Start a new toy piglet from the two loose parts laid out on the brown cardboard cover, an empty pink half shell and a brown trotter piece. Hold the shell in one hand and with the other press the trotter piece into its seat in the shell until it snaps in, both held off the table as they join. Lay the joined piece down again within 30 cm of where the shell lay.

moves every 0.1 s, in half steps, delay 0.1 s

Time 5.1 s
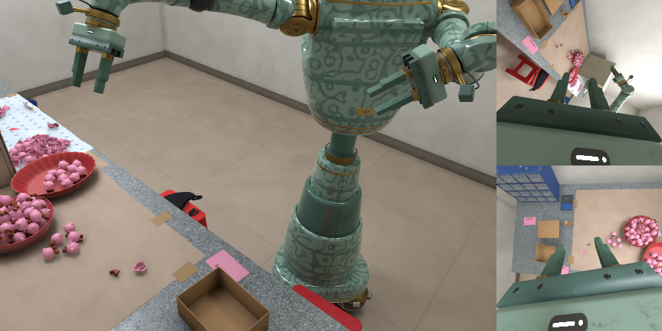C535 R415588443476584451410500544056e468554529 L565584426415553495447415497036e640584489

R500538500e500536500 L500538500e500542496
R502536501e500534500 L502536501e502542497
R502536501e499536502 L502536501e503542495
R501534503e500536500 L502534501e501540494
R499538502e500538500 L500538500e501546494
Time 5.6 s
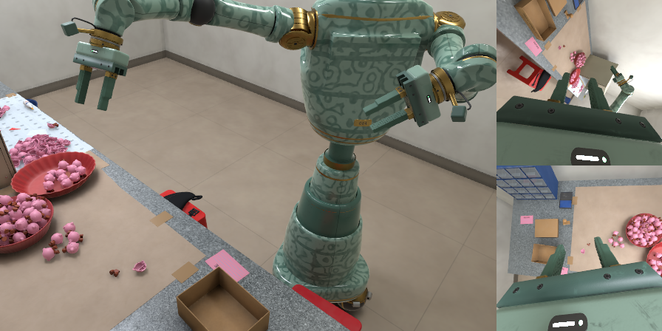C535 R415599443476584451410500544056e468564529 L565595426415553495447415497036e640596488

R500542500e498542499 L500544500e501550494
R502540501e498540499 L502542501e504548493
R502536501e499538502 L502536501e504546493
R502540501e497540501 L502540501e502548492
R502540501e498540499 L502538501e502546492
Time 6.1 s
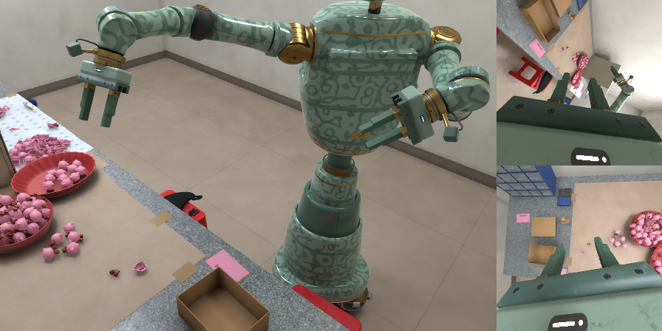C535 R415609443476584451410500544056e467574530 L565606426415553495447415497036e641608486

R500538500e498540499 L500538500502500501500e502546492
R500542500e497542501 L500542500e504550493
R501540503e498542499 L501540503e505548491
R501540503e497542501 L501542503e505550491
R502536501e498540499 L502536501e503546490
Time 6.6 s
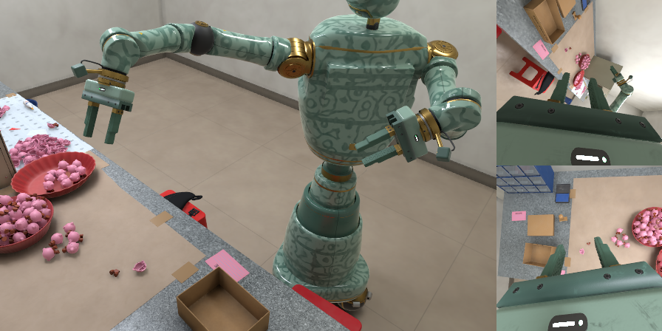C535 R415620443476584451410500544056e467585530 L565617426415553495447415496036e642622484

R500540500e498542499 L501540498e503548490
R502540501502500501500e498544499 L500540500e504548489
R502544501e497546498 L500544500e506552490
R500540500e498546499 L502540501e506550490
R500538500e498544499 L502538501e506548490
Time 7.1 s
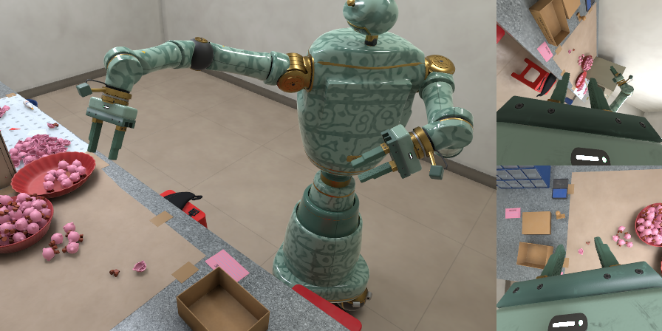C535 R415632443476584452410500544056e466597530 L565628426415553495447415496036e643635481

R502538501e497544501 L501538503e507548488
R501540503e497546501 L501542503e507550488
R502538501e497546501 L500538500e507546488
R500538500e498544499 L500538500e507544488
R500538500e498544499 L502538501e507546488
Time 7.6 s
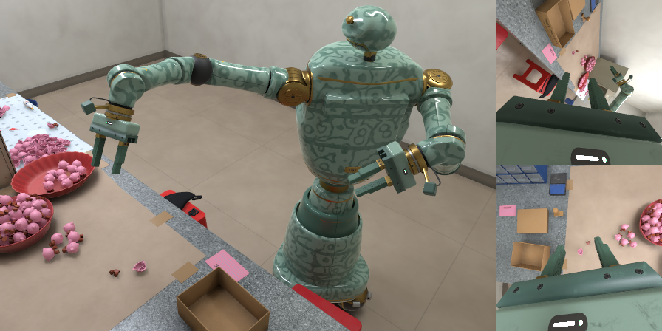C535 R415641443476584452410500544056e465609530 L565638426415553495447415496036e645648478

R502538501e497544501 L501536503e508546486
R501538503e497546501 L501538503e509546484
R501538503e498548499 L500538500e509544484
R502538501e497550498 L500538500e510544485
R502538501e498548499 L501536503e510544485
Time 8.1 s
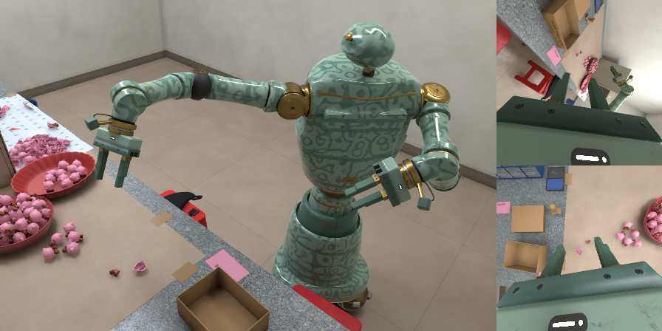C535 R415653443476584452410500544056e464621530 L565649426415553495447415496036e648661475

R501536503e498544499 L501536503e511544483
R501534503e498542499 L501536503e512542482
R502532501e501538498 L502530501e513538480
R502526501498500499500e501530498 L501524503e513532480
R501518503e502518501 L501518503e513522484
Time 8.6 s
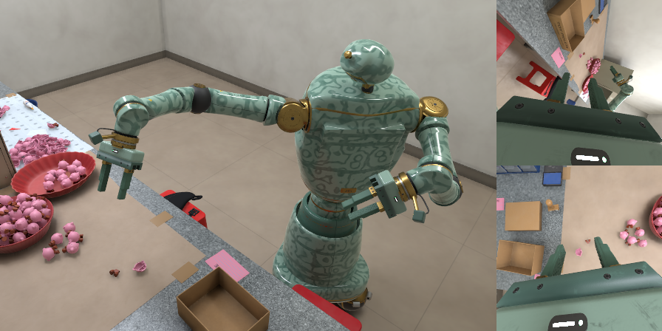C535 R415662443476584452410500544056e464633530 L565658426415553495447415496036e651672470

R500510504e503504502 L501510503e512510491
L501504503498500499500e510500494
L501500503e506498497
Le503500499
hold
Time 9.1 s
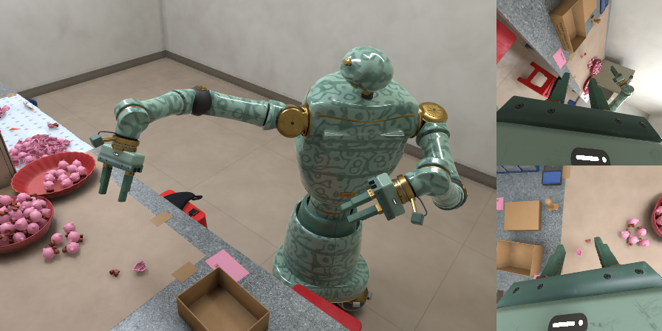C535 R415664443476584451410500544056e464635531 L565660426416553495447415497036e654675468

hold
R501502503 L501502503
R500510500e503496499 L500510500e509504496
R501522498e505500498 L501524498e518512487
R501534498502500501500e506512497 L502538497502500501500e524526481
R501544498e506522497 L502548497e523538479
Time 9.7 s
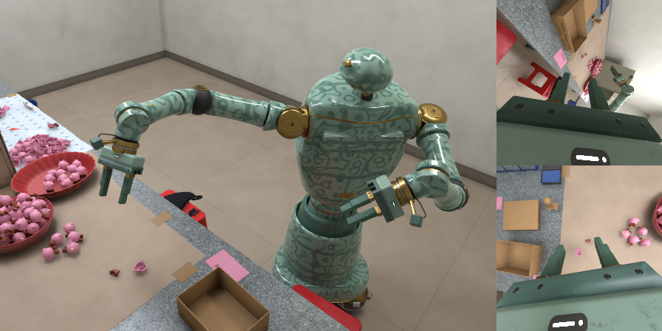C535 R415667443476584451410500545056e465635531 L565663426416553495447415497036e656676467

R501554498e506528497 L501556498e522544480
R500552500e506528497 L500552500500502500500e520544481
R499544502e506528497 L500544500e516540479
R500544500e507530495 L502542501e516540479
R500544500e507530495 L501544503e516542479
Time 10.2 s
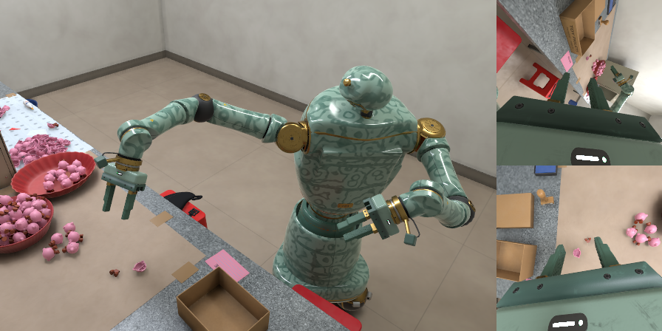C535 R415679442476584452410500545056e466642530 L565675425415553496447415496036e662687461

R501542503e507528495 L499542502e514540478
R501542503e507528495 L500542500e514540478
R501542503e508530493 L502542501e514540478
R501542503e508530493 L501544503e516540479
R501542503e510528494 L501540503e516536479
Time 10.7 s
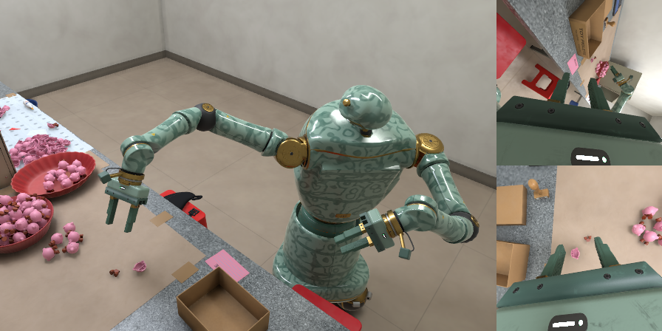C535 R415692442476584452410500544056e468650529 L565689425415553496447415496036e666698456

R501538503e510526494 L500536504e514530478
R500532504e511524492 L500532504e515524477
R500522504e513520493 L500522504498500499500e515516477
R500508504498500499500e511506497 Le512502486
L500498504
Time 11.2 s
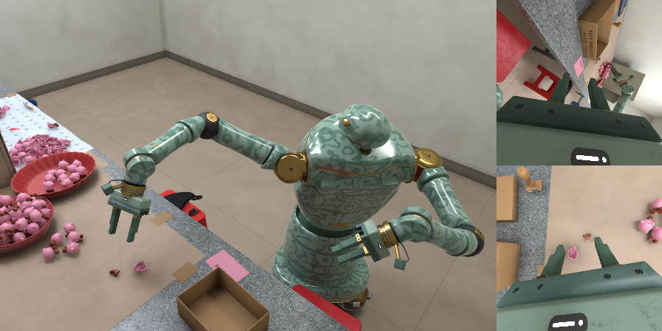C535 R415702443476584452410500544056e471657528 L565698426415553495447415496036e670705450

hold
hold
hold
R497512498
R490526492
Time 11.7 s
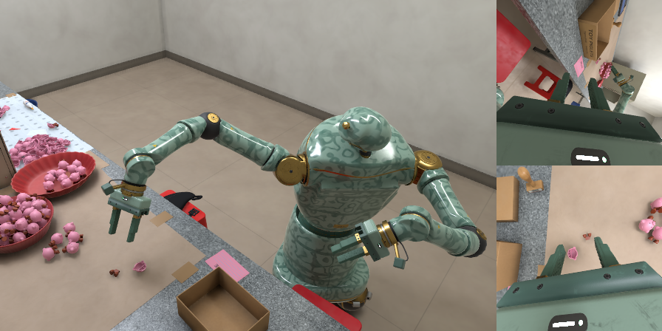C535 R415702443476584451410500544056e472656528 L565698426416553495447415497036e671704449

R481546485
R475560479
R471566477502502501500
R473562478
R479550484
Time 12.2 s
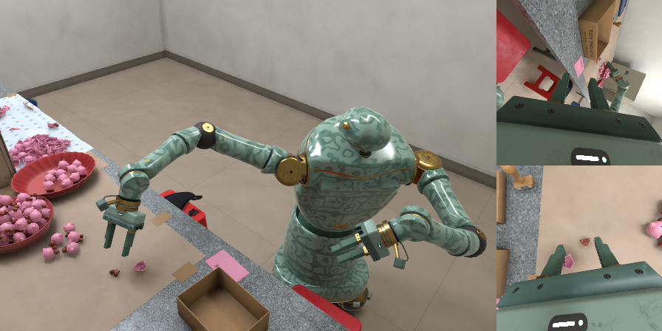C535 R411713439476584451410500544056e468664522 L565698426416553495447415497036e671705449

R485534490499502502500
R492514493
hold
hold
R501500503
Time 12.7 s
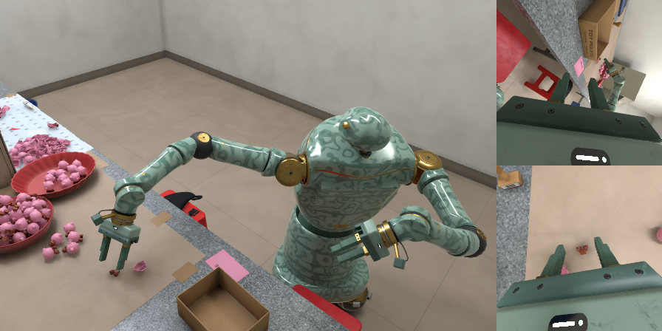C535 R406722436475584452411500546056e466669518 L565698426416553495447415497036e671705449

hold
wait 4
R501496503
hold
hold
hold
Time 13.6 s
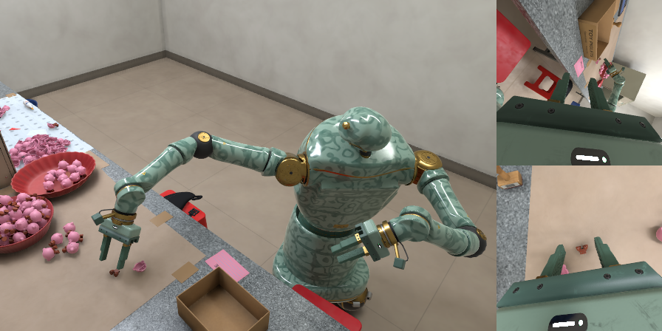C535 R407722436475584452411500546056e466669518 L565698426416553495447415497036e671705449

R500508500
R500518500
R499530497
R499536497
R498536499
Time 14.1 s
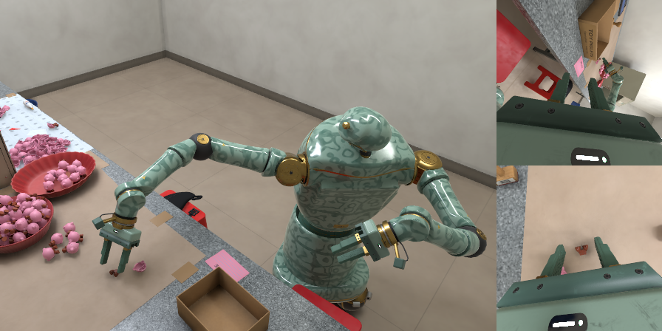C535 R406727435475584452411500546056e466671518 L565698426416553495447415497036e671705449

R498528499
R498520499
R498512499
hold
hold
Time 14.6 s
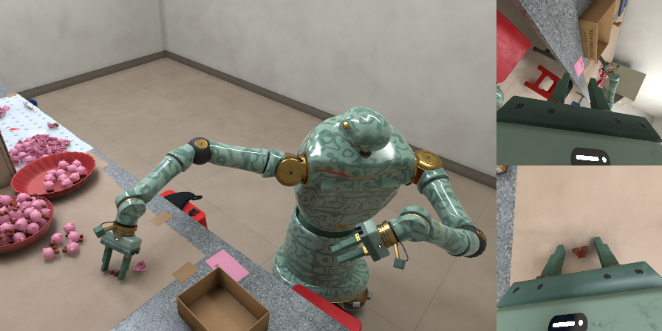C535 R406733435475584452411500546056e465674517 L565698426416553495447415497036e671705449

R502498501500500500460
R500498500500500500460
R500498500500500500460
R502500501500500500473
hold
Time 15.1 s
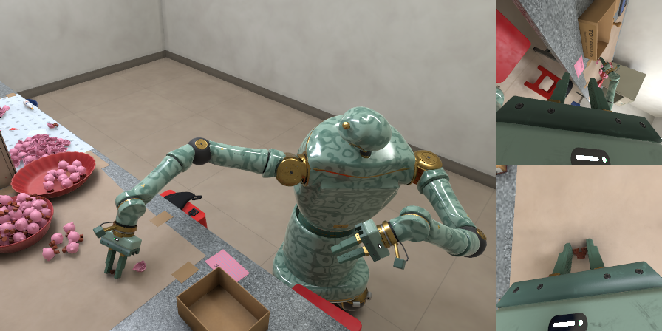C535 R406733435475584452411500546027e465674516 L565698426416553495447415497036e671705449

R499498502
hold
hold
hold
R503488502500498500500
R509476500499494502500
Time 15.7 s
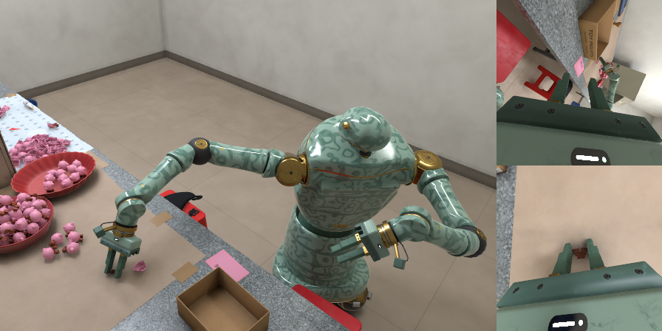C535 R406733435475584452411500546027e465674516 L565698426416553495447415497036e671705449

R530464500498484503500
R556460502497472505500
R589460501496458507500
R616464501494444510500
R632466500494436510500
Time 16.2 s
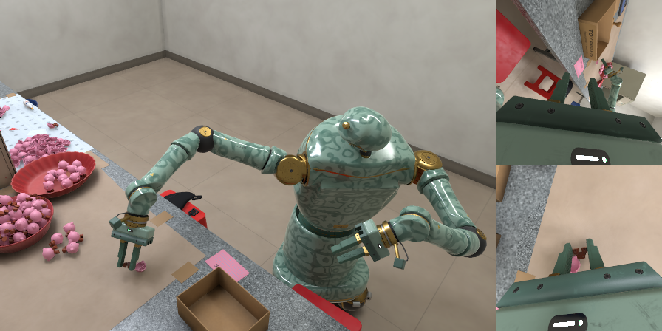C535 R420724435483582445403495522027e467667524 L565698426416553495447415497036e671705449

R638468503494432510500e513496560
R638468503494432510500e510506551
R638470503493432512500
R639470504493430512500 L502498501
R641468505494430510500
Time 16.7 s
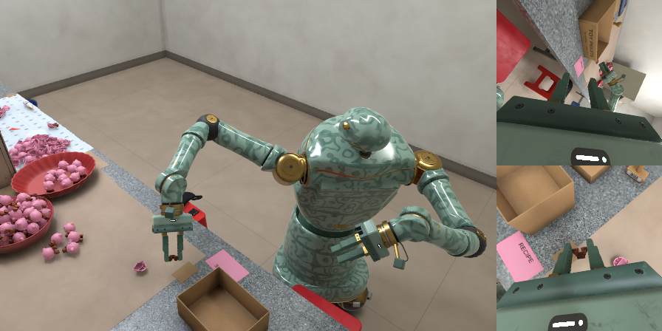C535 R456716436509577437408482464027e471664539 L565698426416553495447415497036e671705449

R639468504494432510500
R639472502492432510500 L499500502499500502500
R635480488491430509500 L491504500494500503500
R631488474490430506500 L481508496486502508500
R626500458487432502500 L458520493475504516500
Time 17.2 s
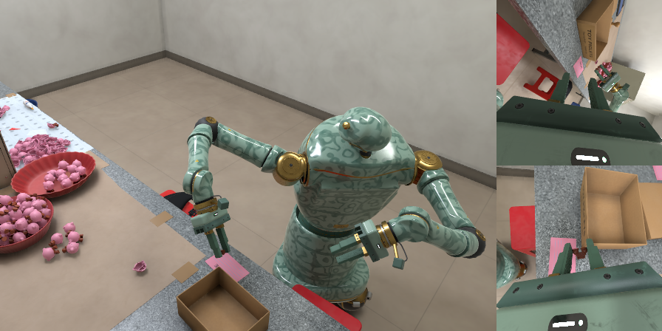C535 R492709435538576447449470420027e470667538 L564698426415552494448414500036e670706449

R624508445486432501500 L438528488463504525500
R615510441486436501500 L421536486455506528500
R605510446487442499500 L415538485454506529500
R580506460489456499500e509614386 L417532488465504522500
R554504473493470501500 L430524491479500513500
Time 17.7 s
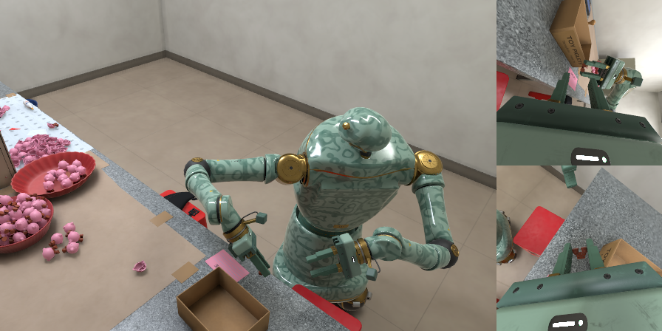C535 R522712422562572468500459409027e463690508 L545707422405528485469411533036e659723454

R528498486496484500500 L448512494489500508500
R511500497 L468508496
L484504500
L495500502
hold
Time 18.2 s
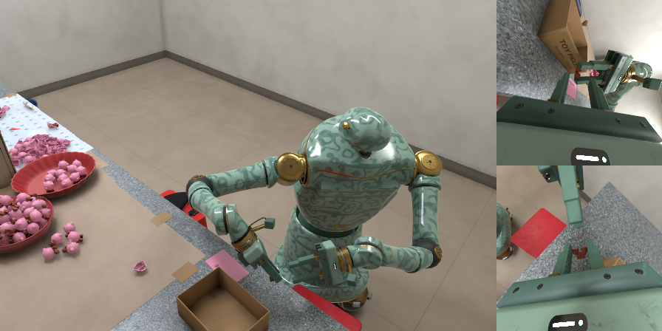C535 R527712419565571473509457410027e466699497 L535710421404523484473412539036e648727457

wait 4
L501498503
hold
hold
hold
L493500501
L484504500
L473508499499500497500
L464510498
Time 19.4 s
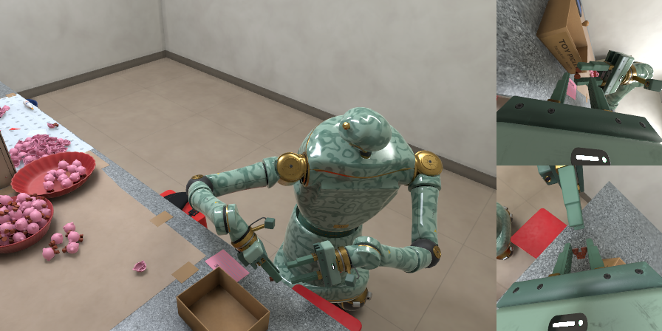C535 R527712420565571473509457410027e466699497 L533710421404523484473412539036e647727457

L463510497
L467508498500498500500
L477506496
L485502498
hold
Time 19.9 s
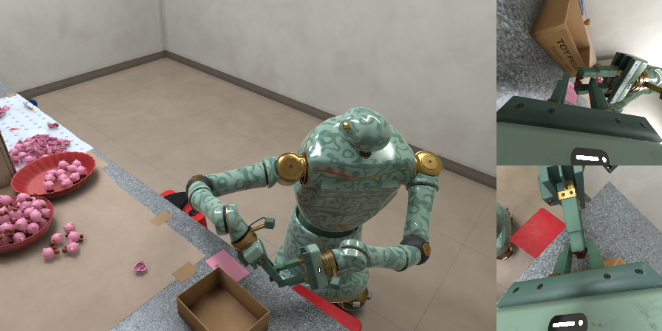C535 R527712420565571473509457410027e466699497 L525713420404524484471413539036e639725458

hold
hold
hold
L499498502500500500464
hold
hold
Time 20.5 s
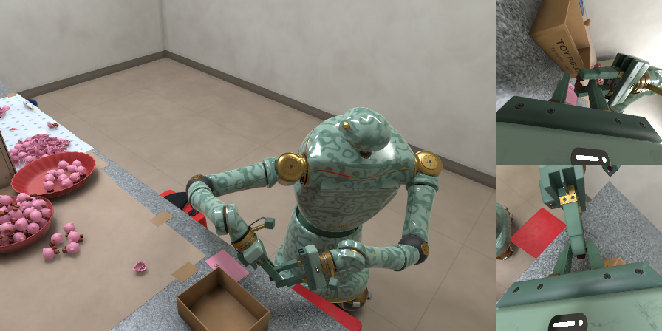C535 R527712420565571473509457410027e466699497 L524713420404524483471412539018e638725458

hold
hold
hold
R502498501499500502523
hold
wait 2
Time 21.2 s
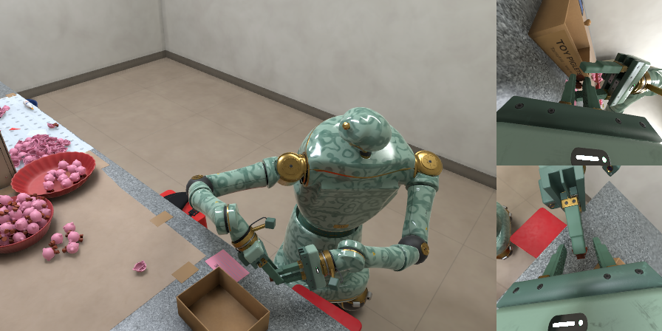C535 R527712419564571473509457410050e466699497 L524713420404524483471412539014e638725458

R494492503
R484482507
R467474518502502501500
R448474535505506503500
R431490553510512506500
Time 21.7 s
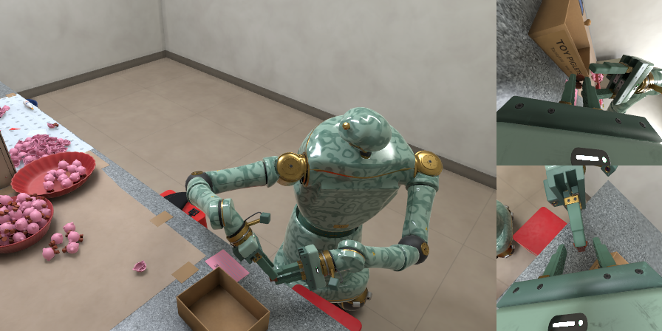C535 R522708422564572473509458410050e465697499 L524713420404524483471412539014e638725458

R418512569513518510500
R412530579517524511500e508394617
R408538584519528515500
R403540576521528516519
R394538562522528514500
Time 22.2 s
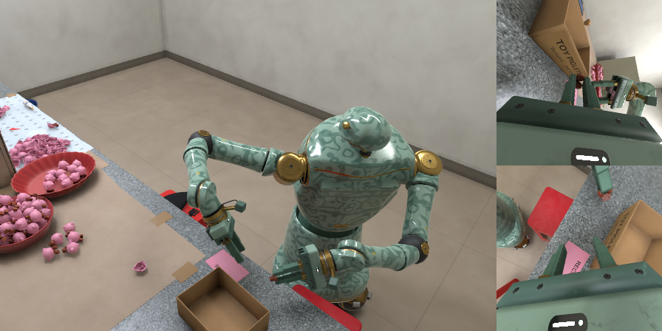C535 R499714441550582471493471405050e465674526 L524713420404524483471412539014e638724459

R386528540522528514500 L500500500
R375518515522528514500
R368512500523526517500
R364512493523526517500
R364510489521528516500
